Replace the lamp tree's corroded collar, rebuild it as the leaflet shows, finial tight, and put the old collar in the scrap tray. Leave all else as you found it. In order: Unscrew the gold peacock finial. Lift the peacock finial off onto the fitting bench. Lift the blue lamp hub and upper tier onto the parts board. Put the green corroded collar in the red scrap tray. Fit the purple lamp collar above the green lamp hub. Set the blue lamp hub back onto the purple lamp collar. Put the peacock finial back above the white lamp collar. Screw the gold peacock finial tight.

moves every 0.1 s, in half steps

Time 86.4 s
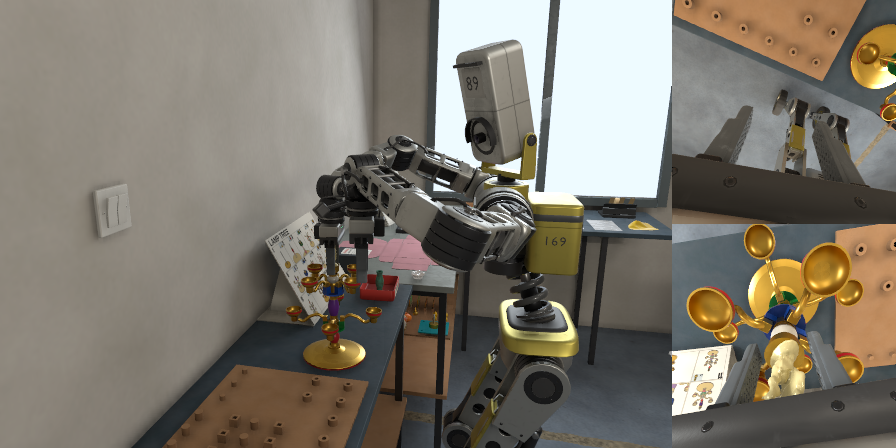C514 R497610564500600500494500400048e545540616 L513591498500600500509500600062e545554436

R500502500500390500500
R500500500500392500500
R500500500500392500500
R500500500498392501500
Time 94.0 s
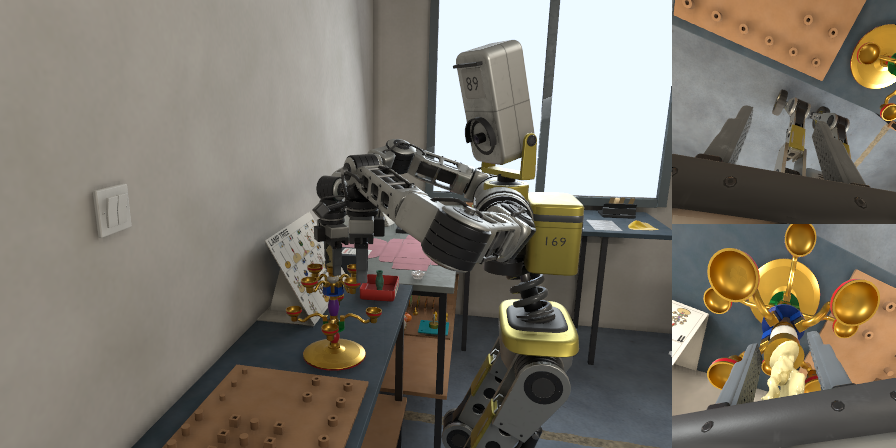C514 R497611564500600500544500410048e545543617 L513591498500600500509500600062e545554436

R500500500500392500500
R500500500500392500500
R500500500500392500500
R500500500500392500500
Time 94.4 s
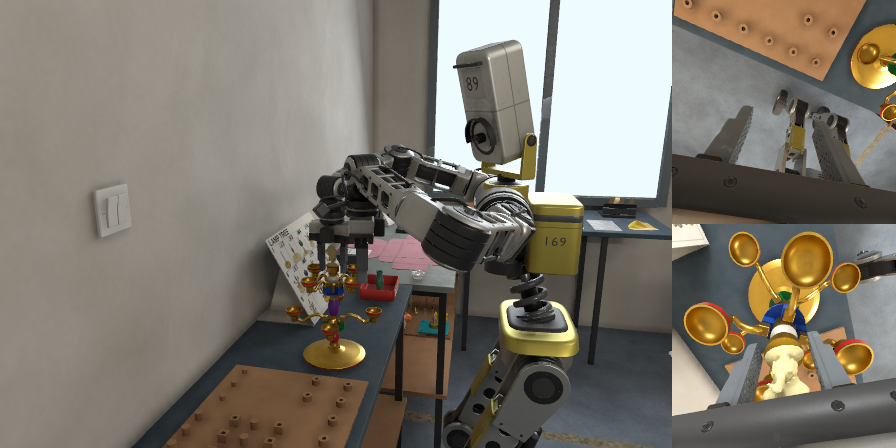C514 R497611564500600500592500462048e544546619 L513591498500600500509500600062e545554436

R500502500499392498500
R500500500499392498500
R500500500500392500500e500506503
R500500500498390501500
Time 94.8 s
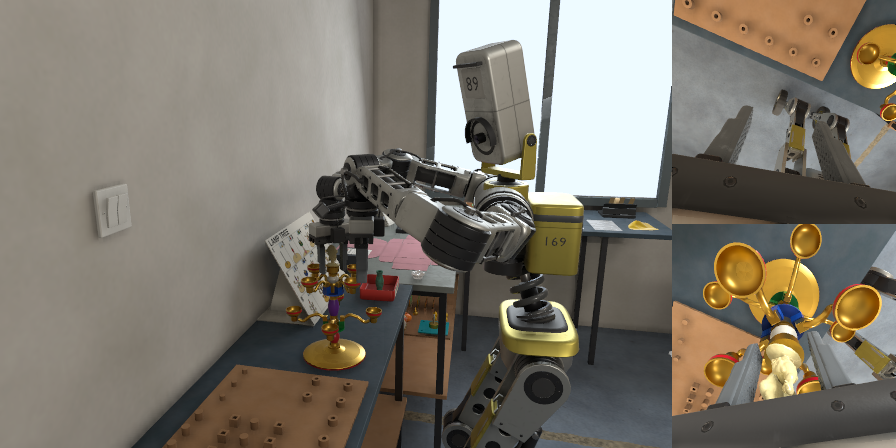C514 R497611564500600500586500551048e543549620 L513591498500600500509500600062e545554436

R500500500500390500500
R500500500500392500500
R500500500500392500500
R500500500500392500500
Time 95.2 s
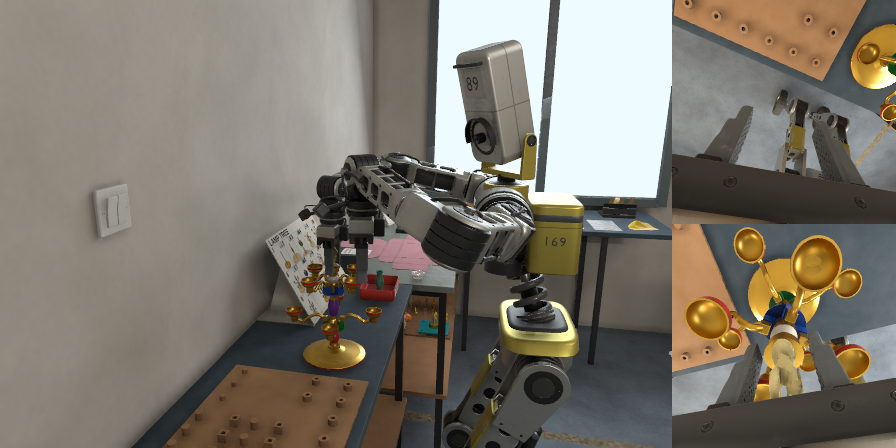C514 R497611564500600500520500598048e542552621 L513591498500600500509500600062e545554436

R500502500500392500500
R500500500500392500500
R500500500500390500500
R500500500500416500500
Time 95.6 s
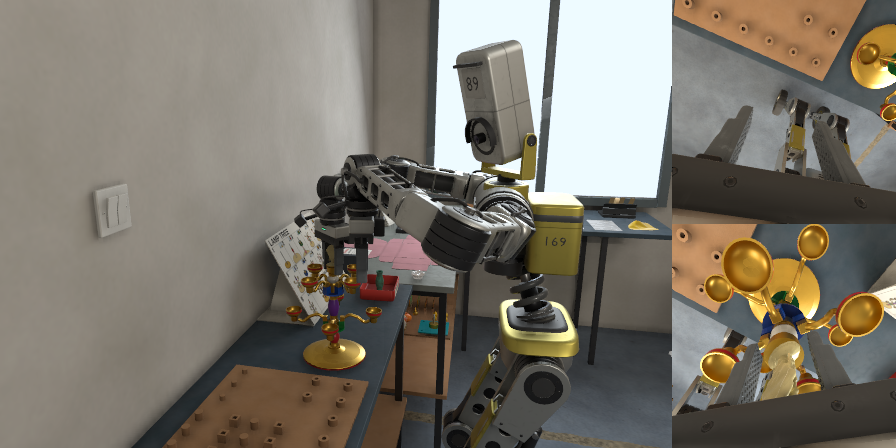C514 R497611564500600500443500582048e542555621 L513591498500600500509500600062e545554436

R500500500500460500500
hold
hold
R500500500500502500460
